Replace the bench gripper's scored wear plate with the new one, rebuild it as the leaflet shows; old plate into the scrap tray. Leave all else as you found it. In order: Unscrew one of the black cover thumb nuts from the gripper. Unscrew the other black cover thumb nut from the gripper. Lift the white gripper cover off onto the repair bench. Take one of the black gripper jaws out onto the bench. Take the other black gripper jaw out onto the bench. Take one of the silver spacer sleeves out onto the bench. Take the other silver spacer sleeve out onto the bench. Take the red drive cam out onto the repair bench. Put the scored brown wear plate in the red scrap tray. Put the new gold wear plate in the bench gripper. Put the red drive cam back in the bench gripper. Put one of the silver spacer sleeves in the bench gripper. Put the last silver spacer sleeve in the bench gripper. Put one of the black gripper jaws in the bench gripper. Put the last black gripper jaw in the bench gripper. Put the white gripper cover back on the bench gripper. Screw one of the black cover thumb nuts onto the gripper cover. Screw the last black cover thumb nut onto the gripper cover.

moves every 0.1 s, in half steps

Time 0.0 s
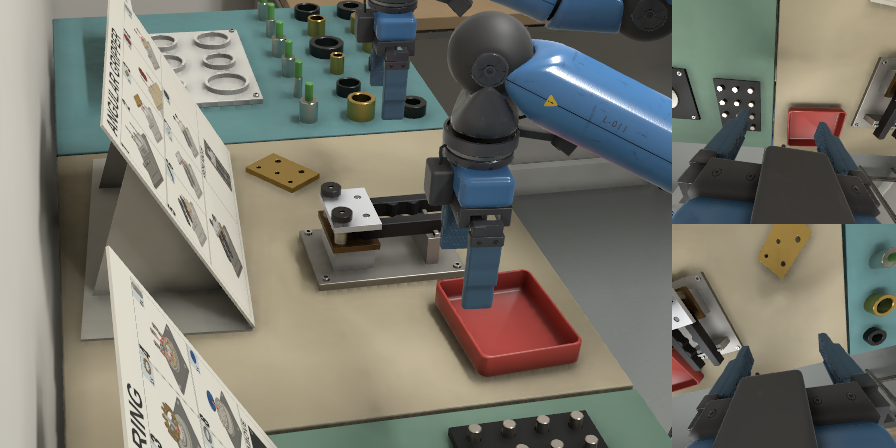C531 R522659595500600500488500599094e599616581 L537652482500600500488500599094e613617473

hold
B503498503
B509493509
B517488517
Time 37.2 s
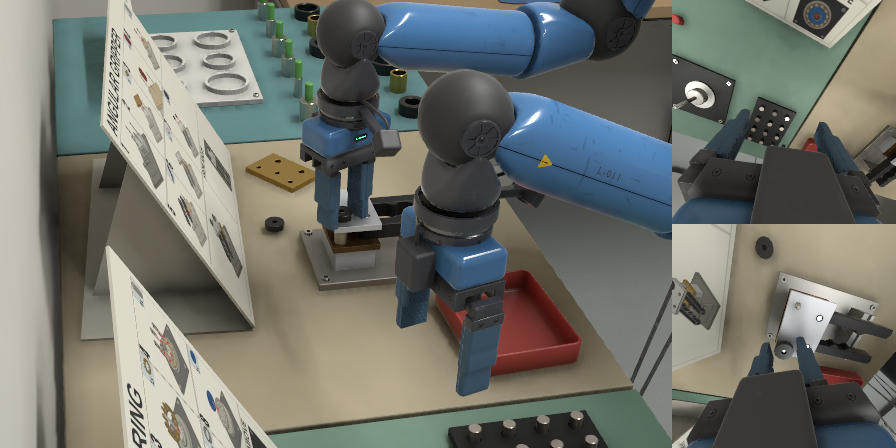C531 R508670536500600500584500554035e581617566 L528652450500600500455500589094e603617467

R500500500500604500465
R500498500500564500500
hold
hold
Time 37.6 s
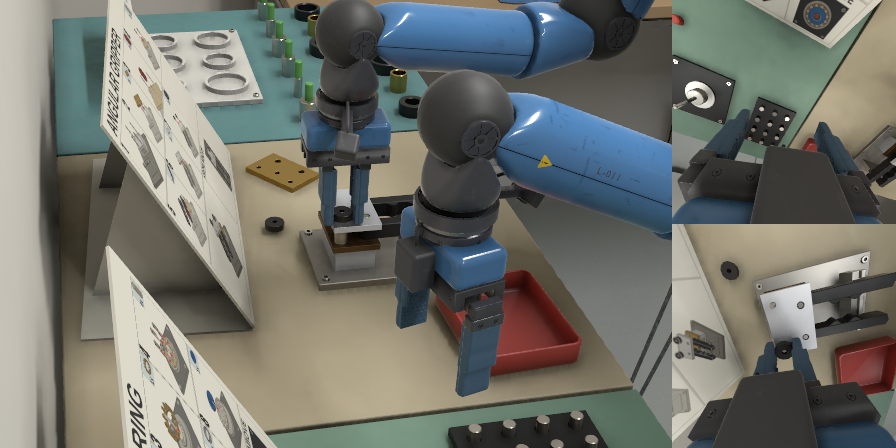C531 R507670536500600500598500518024e581617566 L528652450500600500455500589094e603617467

hold
hold
R502500500500452500500
R502500500500406500500
R502500500500390500500
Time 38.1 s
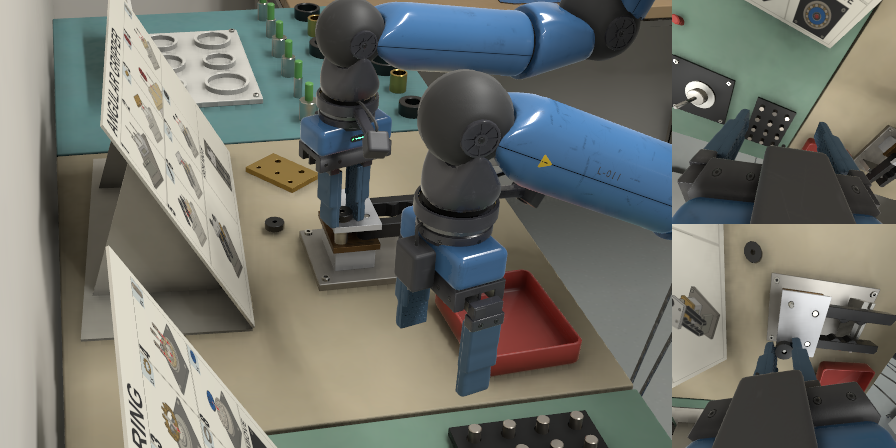C531 R507670536500600500586500551024e581617566 L528652450500600500455500589094e603617467

R502500500500388500500
R502500500500390500500
R500500500500390500500
R500500500500390500500
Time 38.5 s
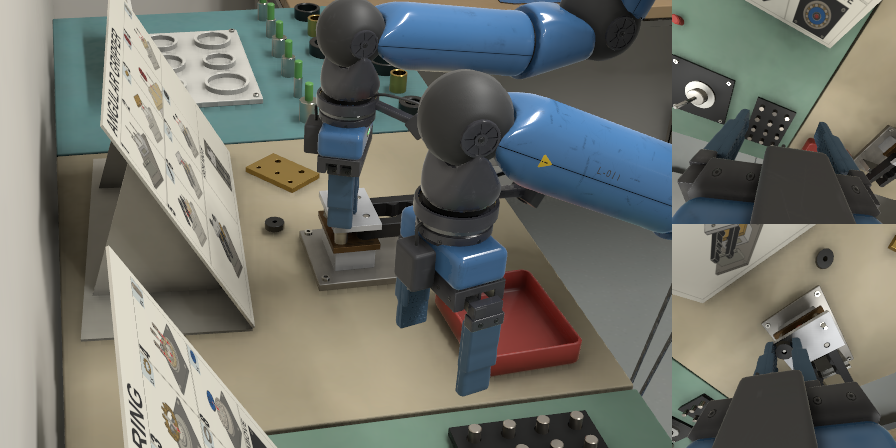C531 R507670536500600500507500600024e581617566 L528652450500600500455500589094e603617467

R500500500500388500500
R500500500500388500500
R500500500500390500500
R500500500500390500500
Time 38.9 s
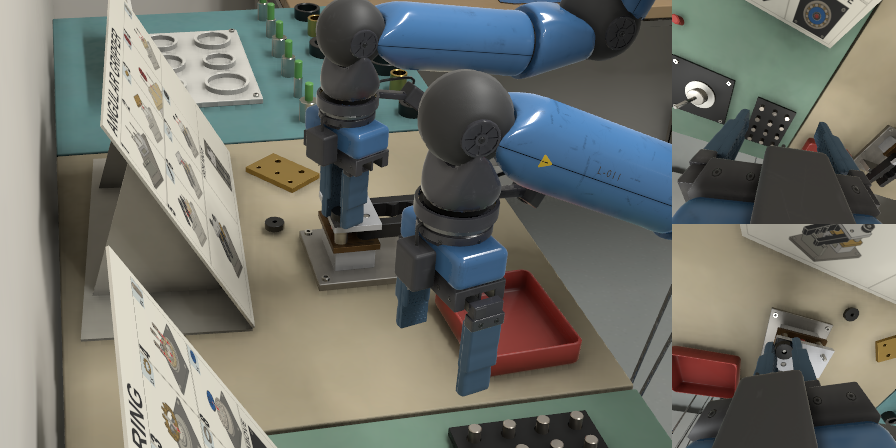C531 R507670536500600500429500570024e581617566 L528652450500600500455500589094e603617467

R500500500500388500500
R502500498500388500500
R502500498500390500500
R502500498500390500500
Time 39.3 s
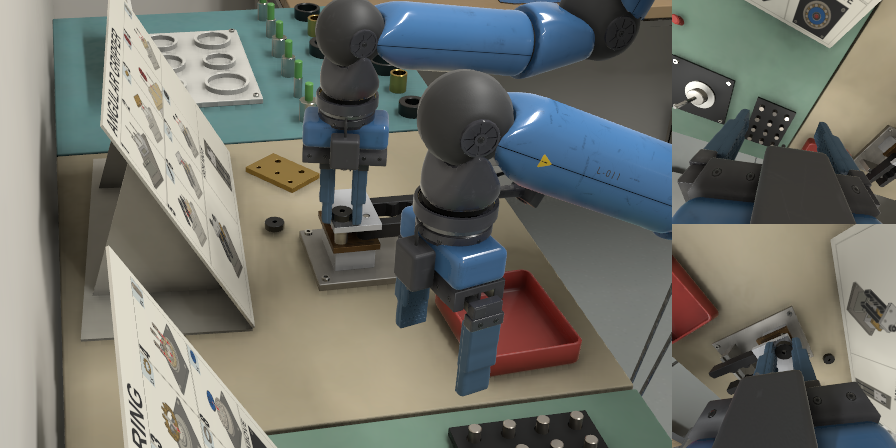C531 R507670536500600500400500493024e581617566 L528652450500600500455500589094e603617467

R502500498500388500500
R502500498500388500500
R502500498500388500500
R502500498500390500500
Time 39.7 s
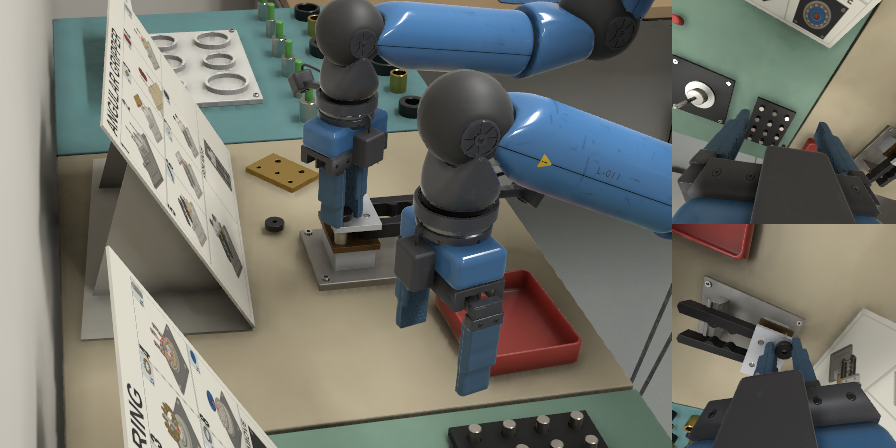C531 R507670536500600500441500420024e581617566 L528652450500600500455500589094e603617467

R502500498500390500500
R502500500500388500500
R502500500500396500514
R502500500500436500511
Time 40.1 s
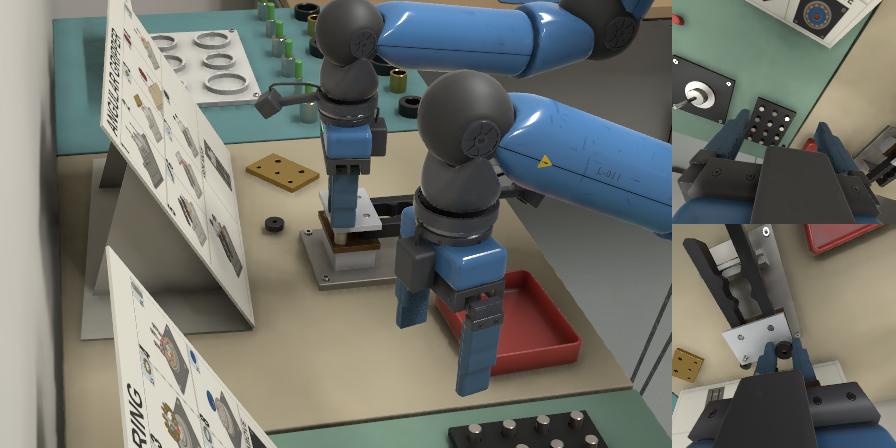C531 R507670536500600500509500400024e581617566 L528652450500600500455500589094e603617467

hold
hold
R502498500500508500500
R500498500500548500500
